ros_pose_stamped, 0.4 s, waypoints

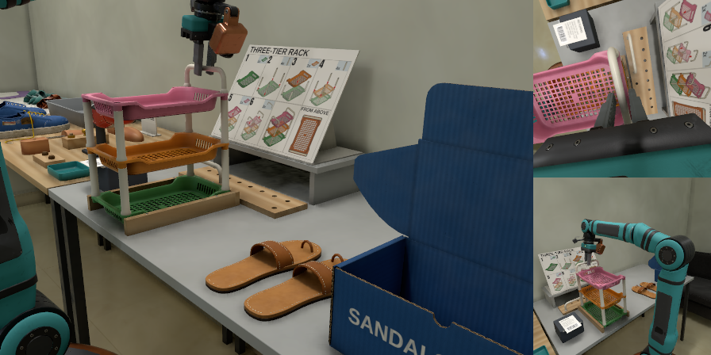R 510 198 1099, -4 19 -98, 97 24 1, 23. Base. Camera 91 -925 1195, 44 85 -29, 89 -46 1
pose: {position: {x: 0.5100, y: 0.1979, z: 1.0986}, orientation: {x: -0.614, y: -0.783, z: -0.065, w: 0.074}}
gripper: {position: 0.0231}
base: {forward: 0.0000, left: 0.0000, turn_left: 0.000}

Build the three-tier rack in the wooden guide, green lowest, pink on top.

pose: {position: {x: 0.5101, y: 0.1971, z: 1.1064}, orientation: {x: -0.615, y: -0.783, z: -0.064, w: 0.074}}
gripper: {position: 0.0319}
base: {forward: 0.0000, left: 0.0001, turn_left: 0.000}
